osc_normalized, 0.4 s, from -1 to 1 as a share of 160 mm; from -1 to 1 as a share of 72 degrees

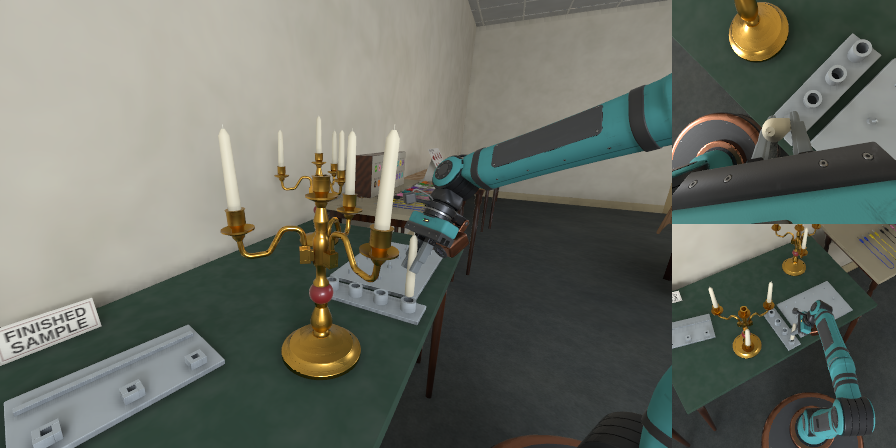R 483 76 124, 9 49 -87, 98 -18 0, 18. Base. Camera 67 605 411, 77 -58 -28, -60 -80 1

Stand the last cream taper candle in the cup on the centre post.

[0.010, 0.157, 0.403, 0.000, 0.000, 0.000, 0.81, 0.000, 0.000, 0.000]
